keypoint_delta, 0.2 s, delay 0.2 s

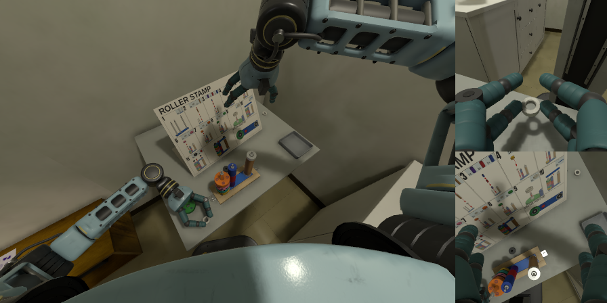R 62 265 375, -7 91 42, 99 0 16, 112, tips 19 -66 131, 19 67 131, -19 66 131, -19 -66 131. L -74 531 100, 77 34 -54, -57 0 -82, 17, tips 19 17 131, 19 -17 131, -19 -18 132, -19 18 133. Base. Head -9 55. Camera 587, 0 82 57, 100 0 0

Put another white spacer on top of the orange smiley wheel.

R500500500t500500500m500500500r500500500 L500493501506499507499499501t500500500i500500500m500504498r500496497 B500500500 E500500
